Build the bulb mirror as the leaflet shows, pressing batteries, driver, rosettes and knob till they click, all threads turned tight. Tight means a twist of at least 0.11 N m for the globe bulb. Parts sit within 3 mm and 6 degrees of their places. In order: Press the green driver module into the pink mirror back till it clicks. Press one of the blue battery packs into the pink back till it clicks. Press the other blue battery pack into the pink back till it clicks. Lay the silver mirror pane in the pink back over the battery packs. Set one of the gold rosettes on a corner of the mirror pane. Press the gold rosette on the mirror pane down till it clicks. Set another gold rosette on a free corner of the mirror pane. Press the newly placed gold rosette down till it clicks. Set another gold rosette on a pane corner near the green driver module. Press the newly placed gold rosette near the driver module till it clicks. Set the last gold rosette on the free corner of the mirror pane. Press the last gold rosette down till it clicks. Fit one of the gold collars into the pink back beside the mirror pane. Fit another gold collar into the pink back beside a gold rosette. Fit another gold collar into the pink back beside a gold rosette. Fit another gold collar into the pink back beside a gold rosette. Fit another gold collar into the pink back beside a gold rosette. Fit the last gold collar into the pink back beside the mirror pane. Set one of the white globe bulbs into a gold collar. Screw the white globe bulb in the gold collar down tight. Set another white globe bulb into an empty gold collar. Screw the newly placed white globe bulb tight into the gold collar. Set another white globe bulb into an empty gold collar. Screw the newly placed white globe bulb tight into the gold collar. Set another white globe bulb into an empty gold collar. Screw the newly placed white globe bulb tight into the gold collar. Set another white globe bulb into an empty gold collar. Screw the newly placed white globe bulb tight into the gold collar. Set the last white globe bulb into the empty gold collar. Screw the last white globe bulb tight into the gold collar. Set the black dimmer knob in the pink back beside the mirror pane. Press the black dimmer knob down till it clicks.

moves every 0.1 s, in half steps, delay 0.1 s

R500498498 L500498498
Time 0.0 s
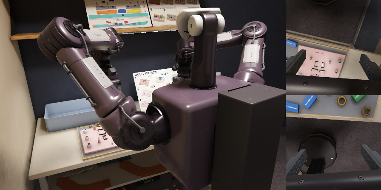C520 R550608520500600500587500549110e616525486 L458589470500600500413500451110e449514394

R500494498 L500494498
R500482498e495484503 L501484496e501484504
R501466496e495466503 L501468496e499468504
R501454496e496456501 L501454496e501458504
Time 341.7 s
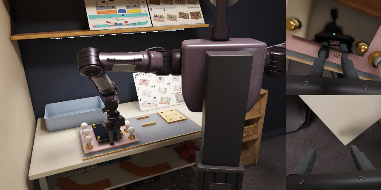C520 R643638565500600500527500596069e689541516 L457661513499600500582501557032e449542458

L501532496e495516511
hold
R494498501 L494504501500500500500
hold
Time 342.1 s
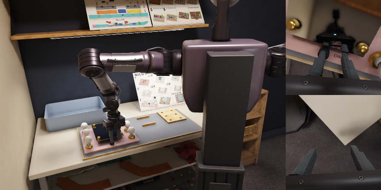C520 R643639565500600500527500596069e689541516 L457661513497600499582503557032e449543458

hold
L501504496503500497500
hold
L500502498
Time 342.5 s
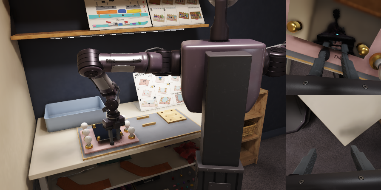C520 R642639566500600500527500596069e689541516 L456661513497600498582504557032e449542458

hold
L500500498
L500498498
L500492498
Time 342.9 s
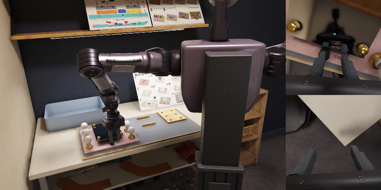C520 R642639566500600500527500596069e689541516 L456661513497600499582503557032e449542458

L500470498
L500444498
L501410496500500498500
L503388497503500497500e530478449
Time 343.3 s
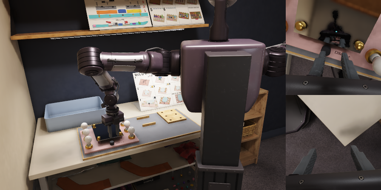C520 R642639566500600500527500596069e689541516 L456652513498600499582502557032e451540454

L503406497503500497500e524488456
L503438497e513494476
L500470498
hold
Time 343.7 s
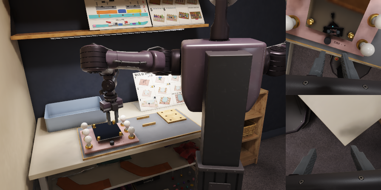C520 R642639566500600500527500596069e689541516 L456634513500600501582500557032e456536445

hold
hold
hold
hold
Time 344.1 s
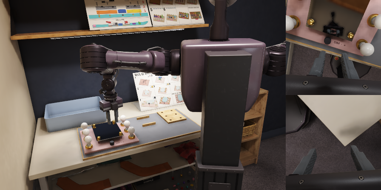C520 R642639566500600500527500596069e689541516 L456634513500600500582500557032e457536444

hold
hold
hold
hold
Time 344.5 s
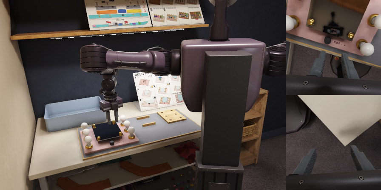C520 R642639566500600500527500596069e689541516 L456634513500600500582500557032e457536444

hold
hold
hold
hold
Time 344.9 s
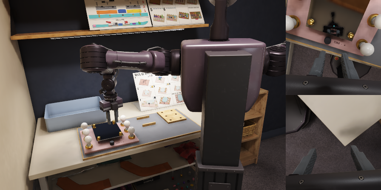C520 R642639566500600500527500596069e689541516 L456634513500600500582500557032e457536444

done
